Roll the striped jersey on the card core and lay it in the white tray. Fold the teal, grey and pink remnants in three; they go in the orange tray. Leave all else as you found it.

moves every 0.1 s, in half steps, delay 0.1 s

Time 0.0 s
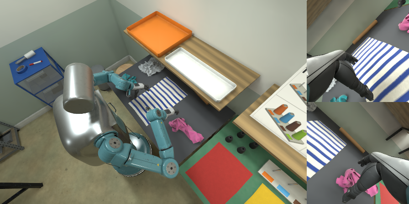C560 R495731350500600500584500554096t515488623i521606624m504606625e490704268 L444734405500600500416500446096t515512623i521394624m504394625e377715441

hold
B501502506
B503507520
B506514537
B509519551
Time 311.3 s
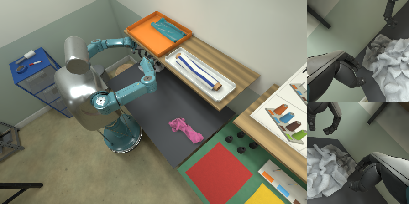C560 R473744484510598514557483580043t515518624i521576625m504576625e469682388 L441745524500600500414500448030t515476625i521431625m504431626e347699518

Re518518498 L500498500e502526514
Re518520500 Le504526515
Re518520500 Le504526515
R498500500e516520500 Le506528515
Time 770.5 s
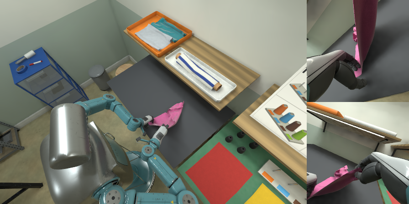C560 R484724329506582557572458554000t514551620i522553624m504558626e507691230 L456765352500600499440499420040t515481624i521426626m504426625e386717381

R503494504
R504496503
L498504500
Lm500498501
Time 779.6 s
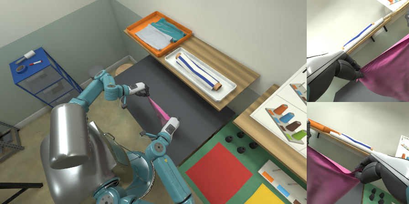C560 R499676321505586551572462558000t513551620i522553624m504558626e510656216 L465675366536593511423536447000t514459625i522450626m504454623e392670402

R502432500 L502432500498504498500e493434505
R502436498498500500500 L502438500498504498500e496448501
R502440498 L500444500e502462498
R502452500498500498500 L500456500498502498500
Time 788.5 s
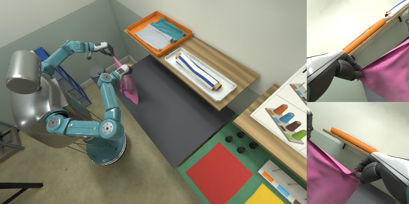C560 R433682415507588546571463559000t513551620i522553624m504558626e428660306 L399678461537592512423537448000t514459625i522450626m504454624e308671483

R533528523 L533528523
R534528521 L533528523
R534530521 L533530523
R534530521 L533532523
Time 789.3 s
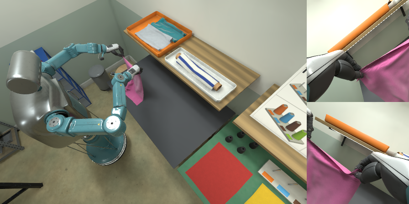C560 R446695424507588546571463559000t514551620i522553624m504558626e428666314 L413692470537592512423537448000t514459625i522450626m504454624e311677480

R526534518 L526536518
R526536516 L524538517
R524538515 L524536517
R522538515 L522538517
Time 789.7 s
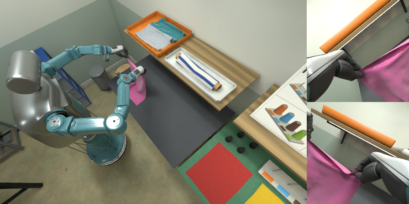C560 R452702428508588546571463559000t514551620i522553624m504558626e428670317 L419699474537592512423537448000t514459625i522450626m504454624e314680478

R520542515 L522540515
R520542515 L520542515e509510491
R520542513 L520544515
R518544513 L520544515
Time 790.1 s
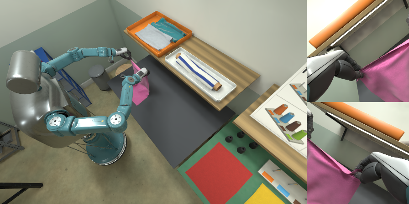C560 R456711431507588546571463559000t514551620i522553624m504558626e428674321 L423708477537592512423537448000t514459625i522450626m504454624e315683476

R519544511 L518546513
R517542510 L517542512
R513536510e496512516 L513538510
R509530507 L509528509
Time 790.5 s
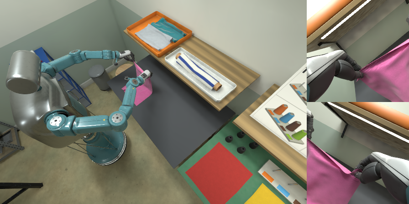C560 R459720433507588546571463559000t514551620i522553624m504558626e426678325 L427717480537592512423537448000t514459625i522450626m504454624e318687474

R507520505 L505520507
R504512501 L504512503
R500504500
hold
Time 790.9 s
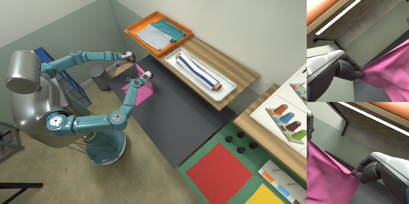C560 R460723434508588547571463559000t514551620i522553624m504558626e426680326 L428720481537592512423537448000t514459625i522450626m504454624e318688473

hold
hold
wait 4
B507500500
B520500500
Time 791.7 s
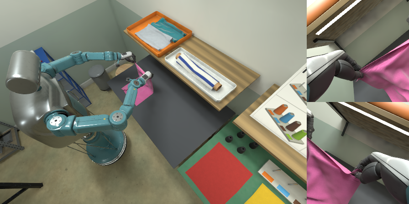C560 R460723434508588547571462559000t514551620i522553624m504558626e427680327 L428720481537592512423538448000t514459625i522450626m504454624e319688474

B536500500
L505506505500500502500 B548500500
B553500501
L500500500 B552500501
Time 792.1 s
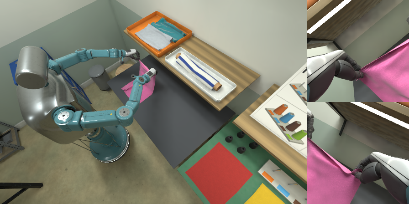C560 R474723444508588547571463559000t514551620i522553624m504558626e442680338 L441720491537592512423537448000t514459625i522450626m504454624e334688485

B545500500
B533500500
R498498498 B517500500
hold
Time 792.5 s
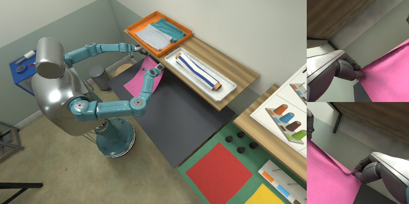C560 R488724456507588546571463559000t514551620i522553624m504558626e454680348 L456721503536592512423537448000t514459625i522450626m504454624e346688494

hold
hold
hold
hold
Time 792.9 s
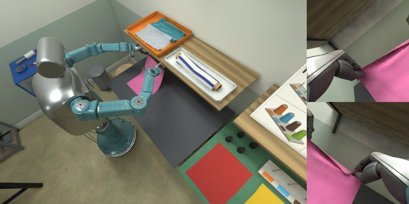C560 R488723455508588547571463559000t514551620i522553624m504558626e454680347 L455720502537592512423537448000t514459625i522450626m504454624e346688494

hold
hold
hold
hold
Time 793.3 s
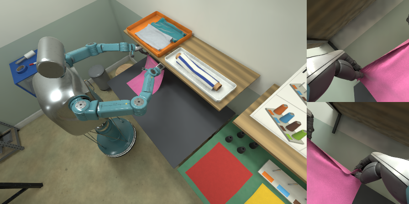C560 R488723455508588547571463559000t514551620i522553624m504558626e454680347 L455720502537592512423537448000t514459625i522450626m504454624e346688494

L500500500
hold
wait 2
R502506500 L502506500
R506510503 L506512503
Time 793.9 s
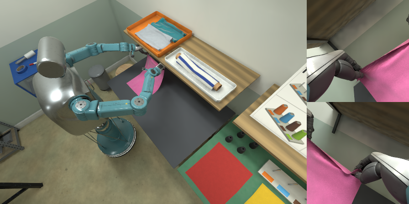C560 R488723455508588547571463559000t514551620i522553624m504558626e454680347 L455720502537592512423537448000t514459625i522450626m504454624e346688494

R509518505 L509518505
R511522506 L511522506
R512528504 L512528504
R510530503 L510532503
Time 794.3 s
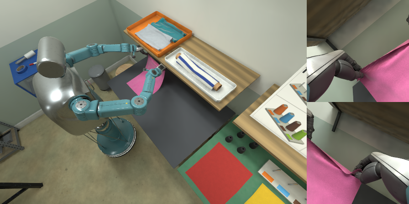C560 R490727456508588547571463559000t514551620i522553624m504558626e453682350 L457724503537592512423537448000t514459625i522450626m504454624e348690492

R508534501 L506536501500502498500
R506534499 L504538499
R503538496500500498500 L502538498502500498500
R500540498502500498500 L501538496
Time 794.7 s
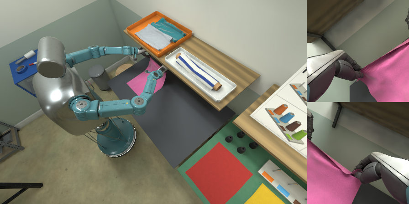C560 R491735457508588546571463559000t514551620i522553624m504558626e451687351 L459732503537592512423538449000t514459625i522450626m504454624e349694490

R501536496 L497534496500500498500
R501528496502500498500 L495528493500500498500
R493518491 L489518490502500498500
R484512486500500498500 L480512481
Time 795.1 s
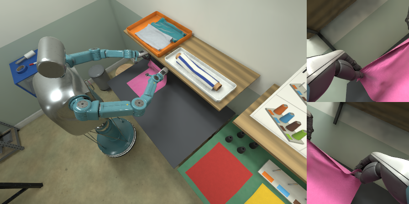C560 R491741456509587548571461559000t514551620i522553624m504558626e450692350 L458739502538592513423539449000t514459625i522450626m504454624e347698488

R479506479500502498500 L473508478500500498500e472512512
R473506478502502498500e498514467 L469508478500500498500e470512512
R475508478502500498500 L469508478e471514508
R474510480 L471510478502500498500e473514504
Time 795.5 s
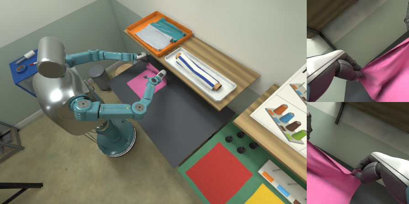C560 R486743452510587549571459558000t513551620i522553624m504558626e449695344 L452740497539591514424541449000t514459625i522450626m504454623e342701490

R476512481500500498500 L473512478
R476510483 L472514480
R478510483 L474514482500500498500
R478512483 L474516482
